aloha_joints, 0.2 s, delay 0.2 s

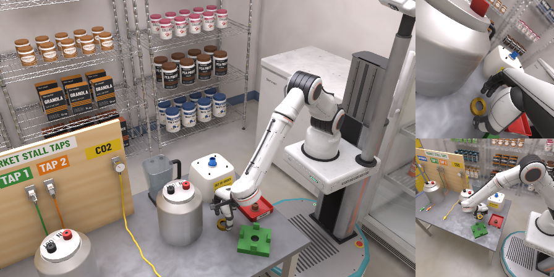R joints -20 42 94 -58 82 117, 606 62 45, 1 0 -100, -19 -98 0, 68, tips 22 22 176, 34 111 178, 9 111 178, -14 57 93, -31 56 84. Torso joints 463. Base. Camera 1150 932 1120, -40 -73 -56, -88 48 0
[-0.347, 0.730, 1.633, -1.004, 1.429, 2.037, 0.50, 0.022, 0.022, 0.176, 0.034, 0.111, 0.178, 0.009, 0.111, 0.178, -0.014, 0.057, 0.093, -0.031, 0.056, 0.084, 0.463, 0.000, 0.000, 0.000]

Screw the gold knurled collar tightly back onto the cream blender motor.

[-0.348, 0.768, 1.624, -0.998, 1.400, 2.066, 0.36, 0.022, 0.034, 0.176, 0.034, 0.100, 0.178, 0.009, 0.100, 0.178, -0.014, 0.057, 0.092, -0.030, 0.056, 0.084, 0.463, 0.000, 0.000, 0.000]
